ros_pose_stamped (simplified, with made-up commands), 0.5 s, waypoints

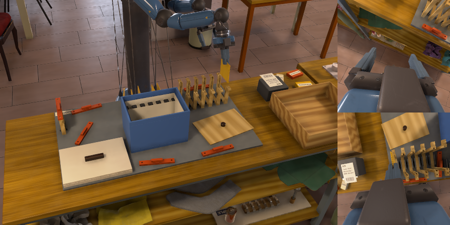R 703 62 230, 49 -13 -86, -26 -97 0, 2. L 392 216 143, 64 0 -77, 0 -100 0, 94. Base. Camera 1832 -1006 1200, -64 42 -65, 53 85 2
right_pose: {position: {x: 0.7030, y: 0.0620, z: 0.2305}, orientation: {x: 0.957, y: -0.127, z: 0.260, w: 0.034}}
right_gripper: {position: 0.0021}
left_pose: {position: {x: 0.3917, y: 0.2162, z: 0.1426}, orientation: {x: 0.940, y: 0.000, z: 0.342, w: 0.000}}
left_gripper: {position: 0.0940}
base: {forward: 0.0000, left: 0.0000, turn_left: 0.000}

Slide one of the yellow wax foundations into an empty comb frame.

right_pose: {position: {x: 0.6999, y: 0.0625, z: 0.2170}, orientation: {x: 0.953, y: -0.126, z: 0.271, w: 0.039}}
right_gripper: {position: 0.0039}
left_pose: {position: {x: 0.3918, y: 0.2162, z: 0.1421}, orientation: {x: 0.940, y: 0.000, z: 0.342, w: 0.000}}
